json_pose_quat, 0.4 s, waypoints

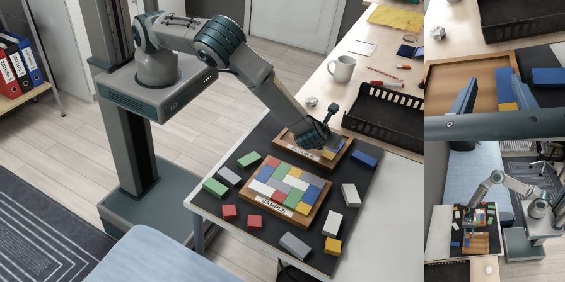R 640 145 96, 9 82 -57, 99 -11 0, 49. Base. Camera 797 -791 852, -41 62 -67, 84 55 0
{"arm": {"position": [0.640, 0.145, 0.096], "rotation": [0.312, -0.661, -0.588, -0.347], "gripper": 0.049}, "base": [0.000, 0.000, 0.000]}

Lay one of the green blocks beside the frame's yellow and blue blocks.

{"arm": {"position": [0.529, 0.024, 0.099], "rotation": [0.274, -0.709, -0.543, -0.357]}}
